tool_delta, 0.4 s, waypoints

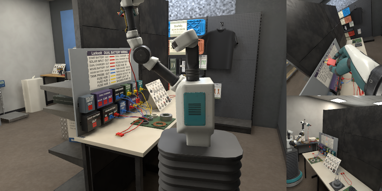R -123 -218 1384, -74 44 51, 51 -13 85, 12, tips 16 28 124, 15 63 125, 7 45 63, -10 43 56, -22 42 50. Base. Camera 1453, 0 21 98, 100 2 0

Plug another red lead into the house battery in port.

R457496484470496504488t501522493i504477492m500500500r500500500l501500501
